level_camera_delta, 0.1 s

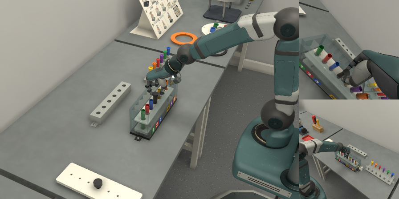R 38 814 1084, 1 100 5, -94 -1 35, 12, tips 15 27 124, 15 64 125, 6 45 63. Base. Camera 938, 1 62 79, 100 -2 0

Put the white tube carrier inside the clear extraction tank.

R500492500500500500510t500491500i500509500m500500502 B500500500
